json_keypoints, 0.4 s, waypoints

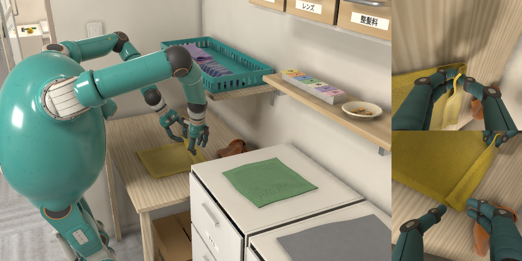R 489 -72 90, 12 30 -95, 79 55 27, 38, tips 0 -28 146, 12 27 147, -12 27 147. L 507 144 34, 49 -17 -86, 87 1 50, 0, tips 0 9 145, 12 -8 146, -12 -8 146. Base. Camera -68 -1414 868, 34 83 -43, 92 -39 -3
{"right": {"points": [475.0, -109.0, 203.0, 466.2, -88.3, 81.6, 511.7, -56.7, 97.4], "thumb": [0.0, -27.9, 145.8], "index": [11.5, 26.8, 146.7], "middle": [-11.5, 26.8, 146.8]}, "left": {"points": [448.0, 164.1, 136.7, 515.6, 144.1, 39.0, 497.9, 144.0, 29.0], "thumb": [0.0, 9.5, 145.1], "index": [11.5, -8.0, 146.2], "middle": [-11.5, -7.8, 146.5]}, "base": [0.0, 0.0, 0.000]}

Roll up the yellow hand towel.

{"right": {"points": [467.2, -102.2, 197.7, 468.7, -91.2, 74.2, 504.7, -44.9, 94.4], "thumb": [0.0, -29.5, 145.8], "index": [11.5, 28.4, 146.7], "middle": [-11.5, 28.5, 146.8]}, "left": {"points": [442.5, 164.2, 140.0, 517.9, 144.2, 46.8, 484.5, 143.9, 27.8], "thumb": [0.0, 18.7, 145.0], "index": [11.5, -17.1, 146.1], "middle": [-11.5, -17.2, 146.2]}, "base": [-0.2, -0.1, 0.000]}
